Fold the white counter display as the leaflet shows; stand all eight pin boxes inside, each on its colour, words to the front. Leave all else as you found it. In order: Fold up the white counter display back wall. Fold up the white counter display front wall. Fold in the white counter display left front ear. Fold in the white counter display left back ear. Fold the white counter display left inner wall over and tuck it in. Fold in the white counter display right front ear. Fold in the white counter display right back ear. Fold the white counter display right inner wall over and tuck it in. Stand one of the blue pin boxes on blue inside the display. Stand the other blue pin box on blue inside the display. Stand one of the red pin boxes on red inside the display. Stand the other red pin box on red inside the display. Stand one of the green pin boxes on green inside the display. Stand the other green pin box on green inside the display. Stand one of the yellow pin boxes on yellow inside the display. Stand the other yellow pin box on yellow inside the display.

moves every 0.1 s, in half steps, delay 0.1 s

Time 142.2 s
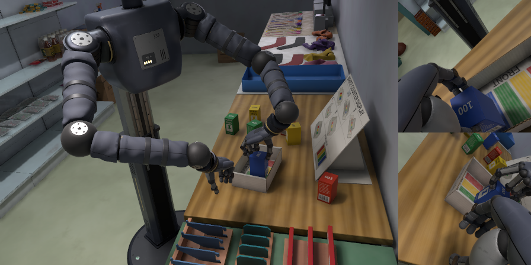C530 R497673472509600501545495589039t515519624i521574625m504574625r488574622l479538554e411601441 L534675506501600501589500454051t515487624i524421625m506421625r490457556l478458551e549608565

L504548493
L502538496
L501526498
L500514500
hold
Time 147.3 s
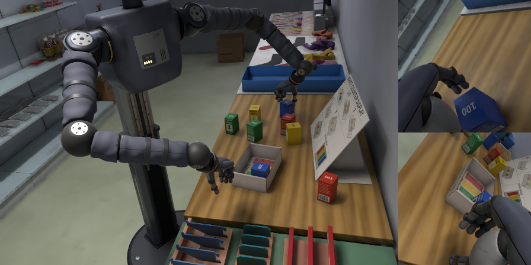C530 R497673472509600501545495589039t515519624i521574625m504574625r488574622l479538554e411601441 L588683635500600500563500423067t515494624i524412625m506412625r490460566l478461560e551581635

hold
hold
L500500500t500494500i500505500m500505500
L500502500
L500504500t500495500i500505500m500505500
Lt500495500i500505500m500505500
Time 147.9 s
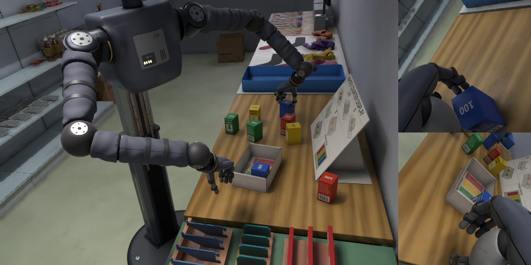C530 R497673472509600501545495589039t515519624i521574625m504574625r488574622l479538554e411601441 L588685635500600500563500423059t515490624i524416625m506416625r490460566l478461560e551582634

Li500505500m500505500
Lt500496500i500505500m500505500
Lt500498500i500501500m500501500
Lt500492499i499502499m500502499r500500498l501499498
Lt500488499i499504500m500504499r500500497
L500496500i499505500m500505499r500500497l501500497
L500482500t501488499i500507500m500507499r500500497l501500497
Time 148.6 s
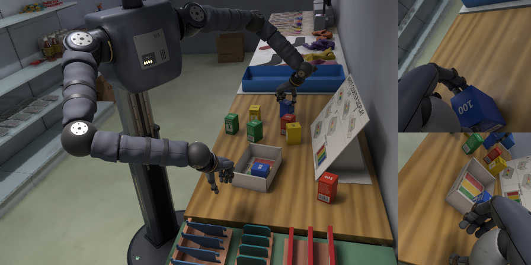C530 R497673472509600501545495589039t515519624i521574625m504574625r488574622l479538554e411601441 L588685635500600500563500423052t515486624i524419625m506419625r490460564l479460558e551582634

L499460497i500507499r500500497
L491422487500498500500r500500497l500500498
L480392472500496500500r500500497l500500498
L467394445500494500500
L452418417500492500500r500499497l500499498
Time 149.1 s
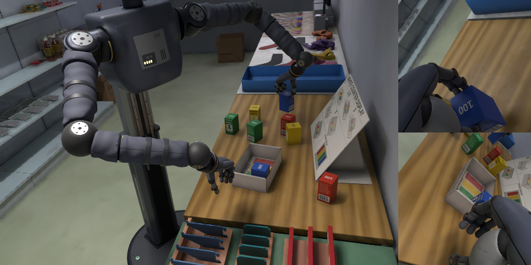C530 R497673472508600501545495589039t515519624i521574625m504574625r488574622l479538554e411601441 L586666630501600500565500424051t515486624i524421625m507420625r490460560l479460554e548568642

L444454398499490502500
L442484390501490503500
L440500389501490503500r500499499l500499499
L439502391500490500500
L437500390498488499500
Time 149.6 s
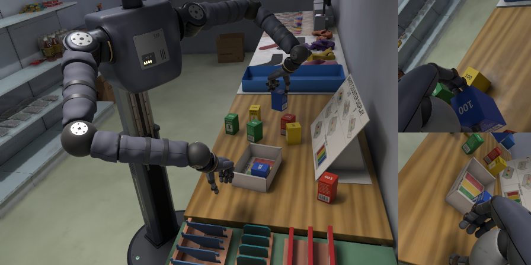C530 R497673472508600501545495589039t515519624i521574625m504574625r488574622l479538554e411601441 L570658602500600501571500430051t515486624i524421625m507420625r490459557l478459552e550573638

L437500390499488502500r499499499l500499499e524542454
L437500390499490502500
L440498389500490500500
L439500391500488500500
L439500391497488501500
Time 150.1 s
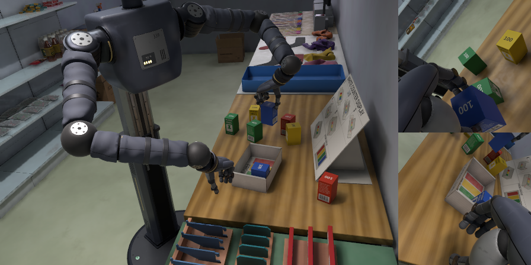C530 R497673472508600501545495589039t515519624i521574625m504574625r488574622l479538554e411601441 L553658571500600501578500438051t515486624i524421625m507420625r490458556l478458551e556586622

L439500391497490501500
L439500391500490500500
L439500391500490500500
L439500391499488502500
L439498391497488501500
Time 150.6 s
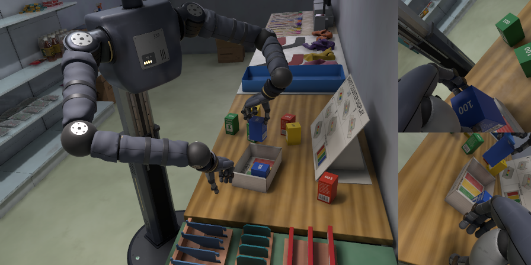C530 R497673472508600501545495589039t515519624i521574625m504574625r488574622l479538554e411601441 L536658541500600500584500446051t515486624i524421625m507420625r490458556l478458551e558599597

L440498393498490499500
L447500406500492500500
L455500421500492500500
L471500447
L484498474
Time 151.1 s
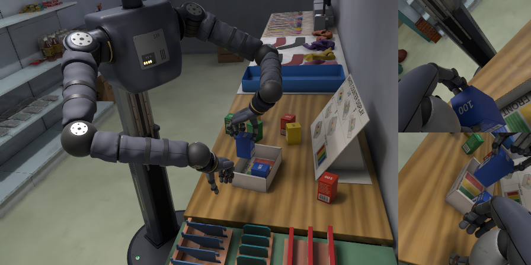C530 R497673472509600501545495589039t515519624i521574625m504574625r488574622l479538554e411601441 L521658515500600501588500453051t515486624i524421625m507420625r490458556l478458551e553606575

L495498493497498501500
hold
hold
hold
L500508500
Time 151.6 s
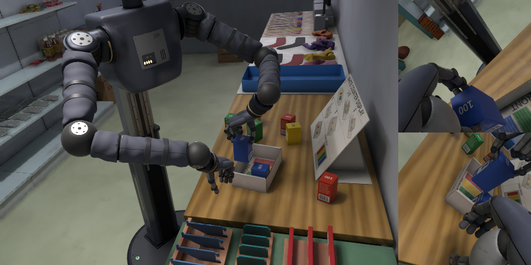C530 R497673472509600501545495589039t515519624i521574625m504574625r488574622l479538554e411601441 L520658513500600500589500454051t515486624i524421625m507420625r490458556l478458551e553606575

L500516500498498499500
L499526502
L501534503
L500542500
L498550499
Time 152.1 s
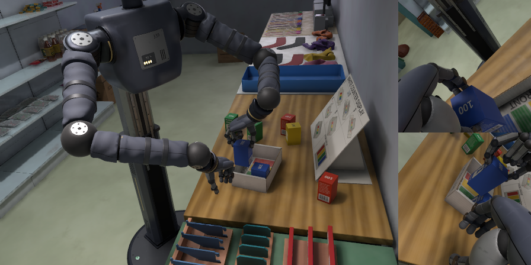C530 R497673472509600501545495589039t515519624i521574625m504574625r488574622l479538554e411601441 L521664513500600499589499455051t515486624i524421625m507420625r490458556l478458551e552608575

L494554499
L491552500
L491552500
L492548498
L494538499
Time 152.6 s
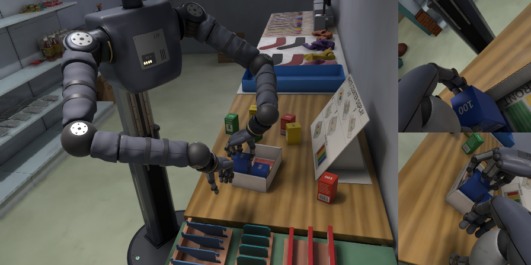C530 R497673472509600501545495589039t515519624i521574625m504574625r488574622l479538554e411601441 L519679513500600499589500455051t515486624i524421625m507420625r490458556l478458551e547614573

L497526501
L498512499
L500504500
hold
hold
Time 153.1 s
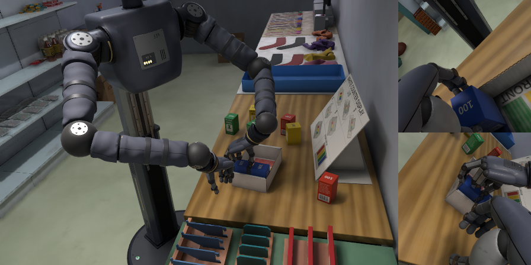C530 R497673472509600501545495589039t515519624i521574625m504574625r488574622l479538554e411601441 L518684513500600499589499455051t515486624i524421625m507420625r490458556l478458551e546615573

L500500500t501491499i500504500m499505499r500499500
L500502500t500497500i500501500m500502500
Lt500501500i500499500m500499500r500501500
Lt500502500i500498500m500498500r500501500
Lt500503500i500497500m500497500
L500496500t500503500i500497500m500497500
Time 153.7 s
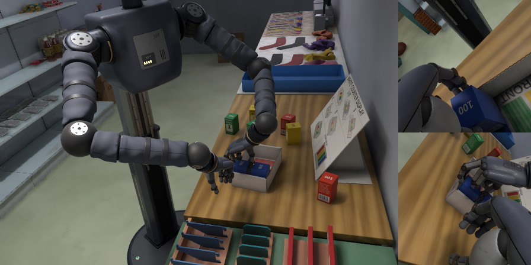C530 R497673472509600501545495589039t515519624i521574625m504574625r488574622l479538554e411601441 L518684513500600499589499455054t515488624i524419625m506419626r490458556l478458551e546615573

L500480500
L502462501t500502500
L505450498501504498500
L515450492503510499500r500501502l500501502
L536470482506526496500r500501503l500501503
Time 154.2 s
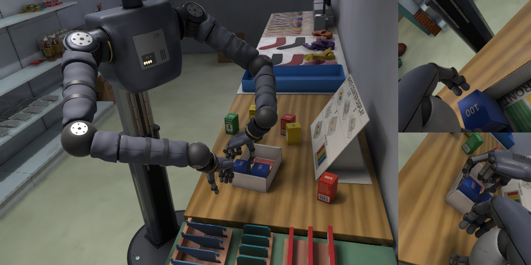C530 R497673472509600501545495589039t515519624i521574625m504574625r488574622l479538554e411601441 L519676512501600499588499453060t515491624i524416625m506416626r490458556l478458551e549611572

L557490471510544494500t500499500r500501507l501502505
L574500461511558492500l501501503e488458404
L585502456511566488500r500500504l501502503e487438397
L591500457510570485500r500500502l501501503e480438402
L592498459508570484500r500500502
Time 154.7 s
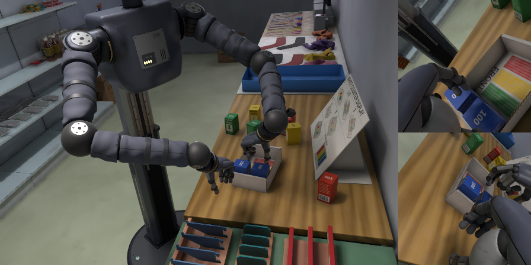C530 R497673472508600501545495589039t515519624i521574625m504574625r488574622l479538554e411601441 L538674503510599506555499417060t515491624i524416625m506416626r490460564l479461557e546599548

L591498458506570483500r500500502l500500502
L590500460505570482500
L591500461500570482500l500500501
L592502459497572483500
L593502462497572483500
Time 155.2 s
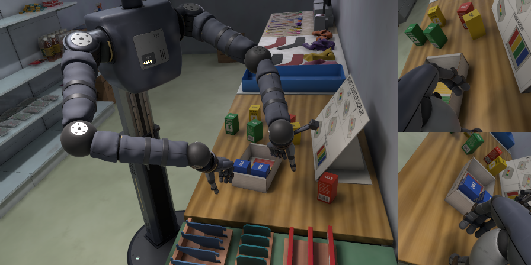C530 R497673472509600501545495589039t515519624i521574625m504574625r488574622l479538554e411601441 L564673492526596498492499400059t515491624i524416625m506416626r490460566l479461559e540592537

L591504463496570482500
L582510467492562485500
L568516472492552489500
L545524482495536493500
L522528491497520496500
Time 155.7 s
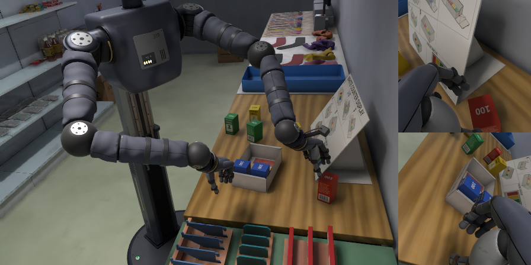C530 R497673472509600501545495589039t515519624i521574625m504574625r488574622l479538554e411601441 L586675482532592477440500420059t515491624i524416625m506416626r490460566l479461559e544591540

L506520496
L500506500498502499500
hold
hold
L500510500t500504500i500496500m500496500
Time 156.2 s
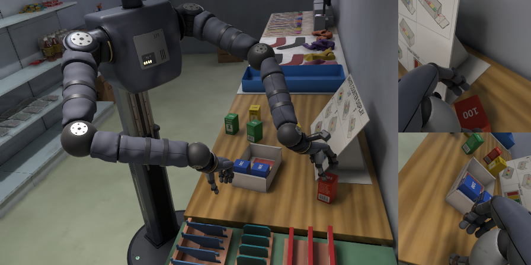C530 R497673472509600501545495589039t515519624i521574625m504574625r488574622l479538554e411601441 L588678482531591474436500423059t515491624i524416625m506416626r490460566l479461559e543592541

L500520500
L498528499
L500530500
L497524501
L499514502
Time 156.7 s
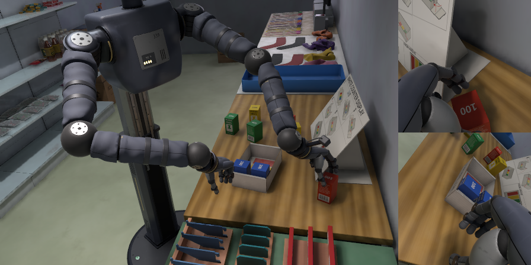C530 R497673472509600501545495589039t515519624i521574625m504574625r488574622l479538554e411601441 L588684481531592474436500423067t515494624i524412625m507412625r490460566l479461559e539597539

L502506501
hold
hold
hold
L500502500t500495500i500505500m500505500
hold
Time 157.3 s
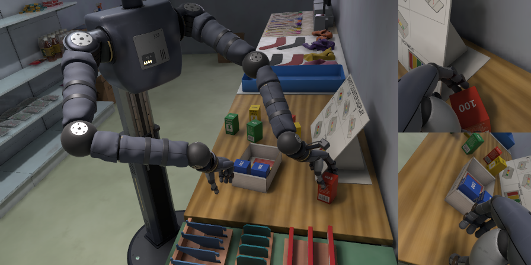C530 R497673472509600501545495589039t515519624i521574625m504574625r488574622l479538554e411601441 L588686481531591474436500423065t515493624i524413625m506413626r490460566l479461559e538598538

L498502499t500495500i500505500m500505500
L500502500t500496500i500505500m500505500
Lt500496500i500505500m500505500
Lt500496500i500505500m500505500
Lt500498500i499501500m500501500
Lt500493500i499502500m500502499r500500499l500500499
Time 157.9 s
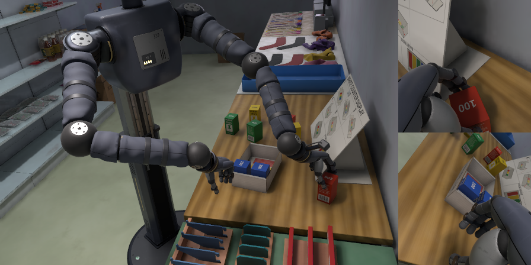C530 R497673472509600501545495589039t515519624i521574625m504574625r488574622l479538554e411601441 L588686481531591474436500423053t515489625i524420626m507420626r490460566l479461559e538599538

Lt500488499i499504500m500504499r500500497l501500497
L500496500t500488499m500505499
L499482502t501488498i500507499m500507498r500500497l501499497
L499462502500498500500r500500497
L493424510500490500500t501488499l500500498
L485390521500480500500m499506499r500500497l500500498e555434533
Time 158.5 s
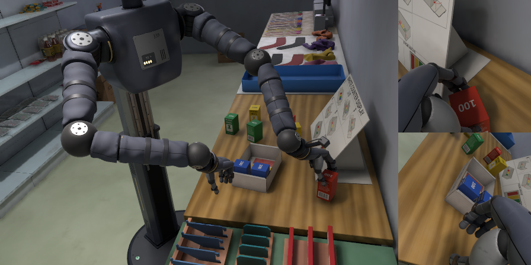C530 R497673472509600501545495589039t515519624i521574625m504574625r488574622l479538554e411601441 L588680482532591475437500422051t515487624i524421625m507421625r490460561l479460555e544592541

L468392542500460500500
L453416561499440502500r500499497l500499498
L445454573500428500500
L441484577502424501500e508500511
L440498579502422501500m500506499r500499498l500499499e509490509
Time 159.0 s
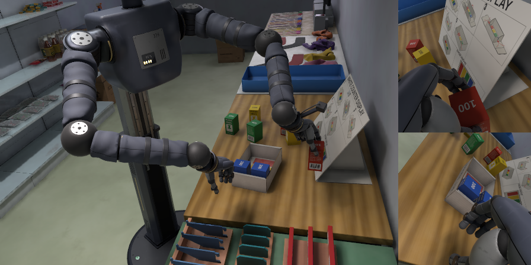C530 R497673472509600501545495589039t515519624i521574625m504574625r488574622l479538554e411601441 L577659497540591492481499402051t515487624i524421625m506421625r490459558l479459552e552584547

L441500580502420501500e512476511
L441500582501418503500e519472521
L440500584501418503500r499498499l500499499e526478538
L442500583502418501500e530486556
L445500582502420501500e533496573
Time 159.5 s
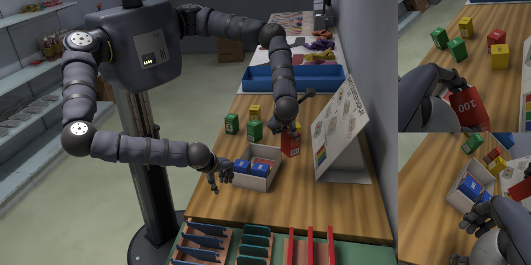C530 R497673472509600501545495589039t515519624i521574625m504574625r488574622l479538554e411601441 L560658520535591521553500415051t515487624i524421625m506421625r490457556l478458551e558578556

L450502573499428502500
L457502563499440502500
L472500542501460503500
L485500521501478503500
L493500505500490500500
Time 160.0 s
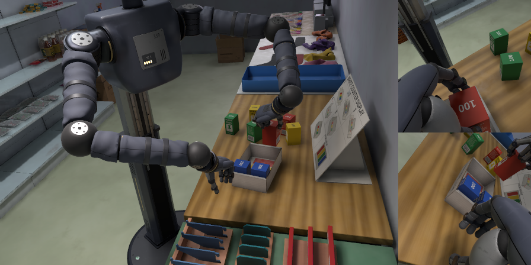C530 R497673472509600501545495589039t515519624i521574625m504574625r488574622l479538554e411601441 L550658537520592535587500451051t515487625i524421625m506421625r489457556l478458551e563578571

hold
hold
hold
L499508502
L499518502501500498500
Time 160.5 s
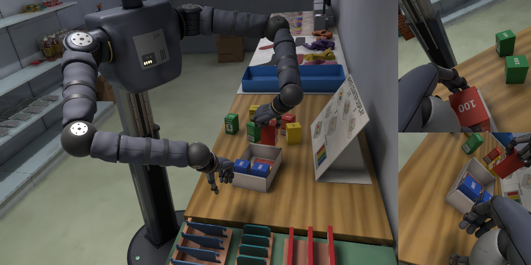C530 R497673472509600501545495589039t515519624i521574625m504574625r488574622l479538554e411601441 L549659537518592536589500455051t515487625i524421625m506421625r489457556l478458551e563578573

L499526502
L500532500
L500544500
L502552501
L504552502
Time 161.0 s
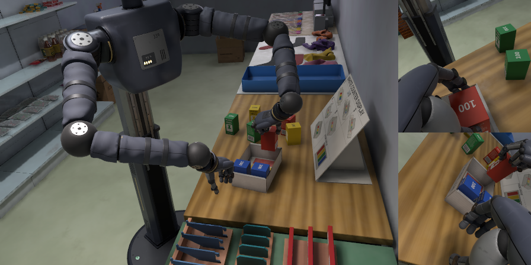C530 R497673472509600501545495589039t515519624i521574625m504574625r488574622l479538554e411601441 L549667537519591537590500455051t515487625i524421625m506421625r489457556l478458551e562583571

L506552501
L508552502
L506548501
L504538500
L503526499
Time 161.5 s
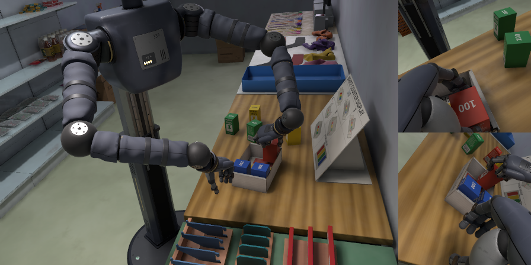C530 R497673472509600501545495589039t515519624i521574625m504574625r488574622l479538554e411601441 L550682538519591537590500455051t515487625i524421625m506421625r489457556l478458551e557592566

L502514501
hold
hold
hold
L500500500t500494500i500503500m500503500
L500502500t500501500i500501500m500501500
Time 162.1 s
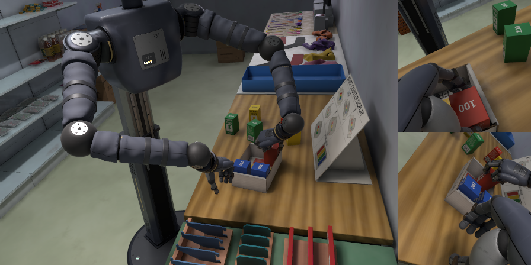C530 R497673472509600501545495589039t515519624i521574625m504574625r488574622l479538554e411601441 L551685538519591536589499455051t515488625i524421625m506421625r489457556l478458551e557593566

Lt500501500i500498500m500498500
L498502499t500502500i500497500m500497500
L498500499t500503500i500496500m500496500
L500496500t500504500i500495500m500495500r500501502l500501501
L502478501r501504504l501502505
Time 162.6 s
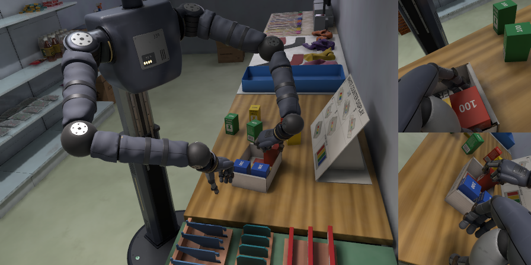C530 R497673472509600501545495589039t515519624i521574625m504574625r488574622l479538554e411601441 L551685538519591536589499455060t515492625i524416625m506416625r490457556l478458551e557593565

L499462502t500501500r500501505l500501503
L502448505500504500500t500499500r500501503l501502505
L506444514499512502500r500499504l500500503
L515462532496528504500r500499504l500500502
L525486553493544505500r500499503l500500502
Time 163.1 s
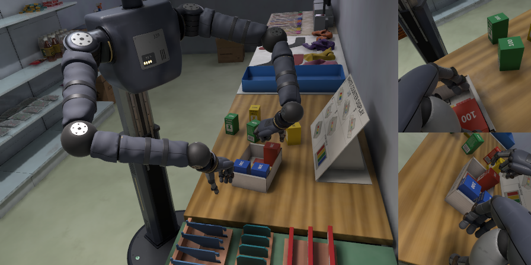C530 R497673472509600501545495589039t515519624i521574625m504574625r488574622l479538554e411601441 L553673541521592532584500445063t515492625i524415625m506414625r490459563l478460557e561585572

L532498570491558509500r500500502e517468551
L536500579489566512500
L539498583491568513500r500501501l501500501
L541498583493568514500
L540498581495570515500r500501501l501501501
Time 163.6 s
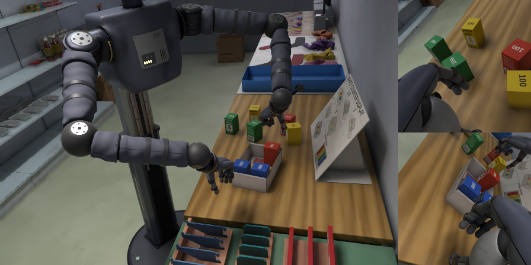C530 R497673472509600501545495589039t515519624i521574625m504574625r488574622l479538554e411601441 L563673562523597509537500407063t515492625i524415625m506414625r490459565l479460559e565577591

L541500579496570516500e495484594
L541500579501570516500e486494603
L542500580503568515500e479490604
L543500578503568515500e472488600
L541500574503568515500e465488595
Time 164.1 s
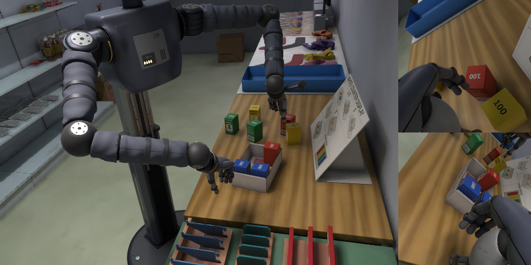C530 R497673472509600501545495589039t515519624i521574625m504574625r488574622l479538554e411601441 L574673583509600497472500404063t515492625i524415625m506414625r490460566l479461560e561573618

L535502567507562513500
L530506556506552510500
L520516535504536506500
L511522519504518502500
L505514507
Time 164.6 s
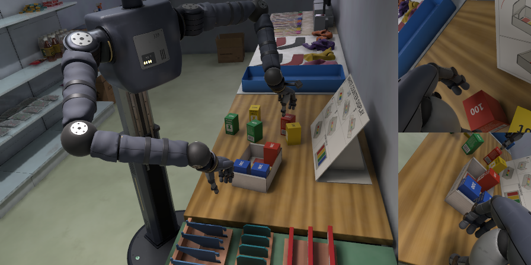C530 R497673472509600501545495589039t515519624i521574625m504574625r488574622l479538554e411601441 L580676596500600500436500423063t515492625i524415625m506414625r490460566l479461560e555571631

hold
L498500499500500500500
hold
L500502500t500503500i500497500m500497500
L500510500
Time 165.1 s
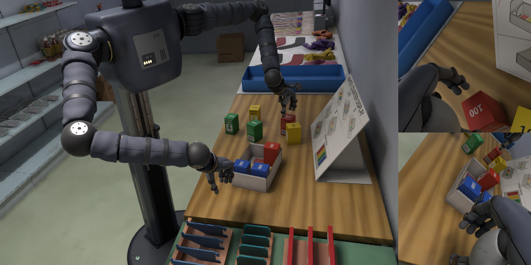C530 R497673472509600501545495589039t515519624i521574625m504574625r488574622l479538554e411601441 L581677596500600500435500424064t515493625i524414625m506414625r490460566l479461560e555571631

L500518500m500498500
L501526498e505518487
L500528500e505518487
L497522501
L500514500
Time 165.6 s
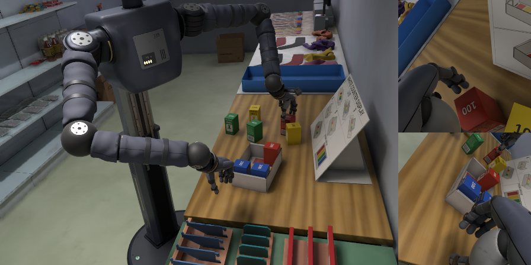C530 R497673472509600501545495589039t515519624i521574625m504574625r488574622l479538554e411601441 L581683596500600500436500424068t515495625i524412625m506412625r490460566l479461560e556575627

hold
L500502500
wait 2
L500500500t500497500i500504500m500504500
L500502500t500496500i500505500m500505500
Li500505500m500505500
